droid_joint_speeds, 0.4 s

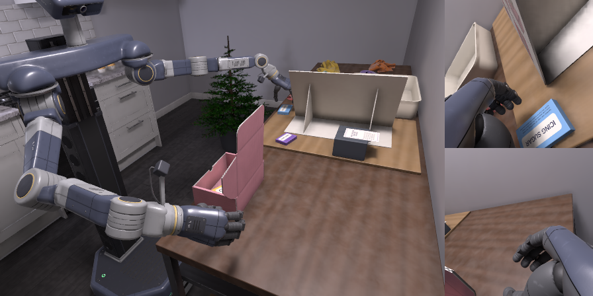R joints 36 68 -55 41 106 -58 1, 704 -201 129, -1 84 -55, 100 2 0, 37, tips 15 21 124, 21 73 126, 4 73 125, -13 73 122, -27 75 110. L joints 68 83 -80 35 84 -50 -36, 546 695 77, -3 27 -96, -100 -9 0, 73, tips 15 -4 125, 21 -91 125, 4 -92 125, -13 -90 122, -28 -90 109. Torso joints 562. Base. Camera 968 -622 587, -46 74 -49, 87 49 -8

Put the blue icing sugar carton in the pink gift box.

[0.01, 0.00, 0.00, 0.01, 0.00, 0.00, 0.00, 0.62, 0.000, 0.000, 0.000, 0.000, 0.000, 0.000, 0.000, 0.000, 0.000, 0.000, 0.000, 0.000, 0.000, 0.000, 0.000, -0.10, -0.18, 0.06, -0.23, -0.02, 0.16, -0.18, 0.27, 0.000, 0.015, 0.000, 0.001, -0.007, 0.000, 0.000, 0.003, 0.003, 0.000, 0.000, 0.000, 0.000, 0.000, 0.000, 0.000, 0.000, 0.000, 0.000]
